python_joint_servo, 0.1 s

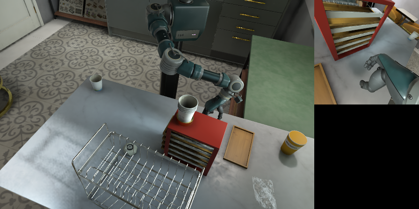R joints 78 -1 -99 71 -116 104 -8, 558 78 89, 24 13 -96, -5 -99 -15, 42, tips 15 19 124, 23 75 125, 6 75 125, -10 40 66, -22 39 59. Torso joints 786. Base. Camera 1208 -362 947, -67 14 -73, 16 99 5
arm.servo_j([1.369, -0.026, -1.732, 1.231, -2.022, 1.809, -0.143])
arm.gripper.move(0.042)
arm.move_thumb(0.015, 0.019, 0.124)
arm.move_index(0.023, 0.075, 0.125)
arm.move_middle(0.006, 0.075, 0.125)
arm.move_ring(-0.010, 0.040, 0.066)
arm.move_little(-0.022, 0.039, 0.059)
torso.move(0.786)
base.move(0.000, 0.000, 0.000)

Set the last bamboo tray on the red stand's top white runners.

arm.servo_j([1.369, -0.025, -1.732, 1.232, -2.022, 1.809, -0.143])
arm.move_little(-0.021, 0.039, 0.058)
base.move(0.012, 0.052, -0.038)
